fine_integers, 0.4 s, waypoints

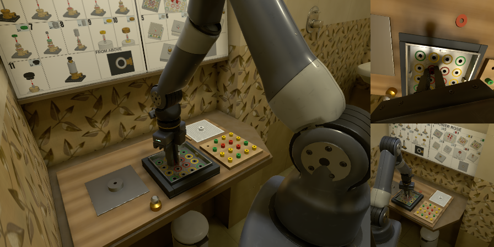R 454 -86 50, -1 0 -100, -3 -100 0, 13. Base. Camera 109 390 492, 46 -75 -47, -87 -50 -5
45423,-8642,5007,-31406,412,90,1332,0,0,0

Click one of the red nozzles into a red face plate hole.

45352,-8572,4936,-31412,332,107,2832,1,-3,0
